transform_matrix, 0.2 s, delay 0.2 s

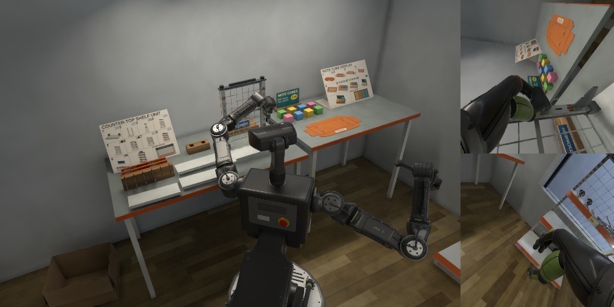R 290 -581 866, 7 -5 -100, 86 -50 8, 42, tips 15 18 124, 24 75 125, 6 75 125, -10 40 66, -21 39 59. L 710 230 989, 52 41 -74, -71 69 -12, 0, tips 15 -39 124, 23 -51 125, 7 -53 125, -10 -43 56, -22 -41 51. Base. Camera -976 -238 1798, 78 34 -53, 36 -93 -7
right matrix: 0.503 0.862 0.067 0.290 0.864 -0.501 -0.046 -0.581 -0.006 0.081 -0.997 0.866; gripper: 0.042; thumb: 0.015 0.018 0.124; index: 0.024 0.075 0.125; middle: 0.006 0.075 0.125; ring: -0.010 0.040 0.066; little: -0.021 0.039 0.059
left matrix: -0.466 -0.713 0.524 0.710 -0.592 0.691 0.414 0.230 -0.658 -0.118 -0.744 0.989; gripper: 0.000; thumb: 0.015 -0.039 0.124; index: 0.023 -0.051 0.125; middle: 0.007 -0.053 0.125; ring: -0.010 -0.043 0.056; little: -0.022 -0.041 0.051
base: 0.000 0.000 0.000

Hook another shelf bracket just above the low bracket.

right matrix: 0.503 0.862 0.067 0.290 0.864 -0.501 -0.045 -0.581 -0.005 0.081 -0.997 0.867; middle: 0.006 0.076 0.125; little: -0.021 0.040 0.059
left matrix: -0.457 -0.711 0.534 0.710 -0.585 0.693 0.421 0.230 -0.670 -0.120 -0.733 0.988; thumb: 0.017 -0.049 0.120; index: 0.021 -0.044 0.122; middle: 0.006 -0.049 0.123; little: -0.021 -0.041 0.051
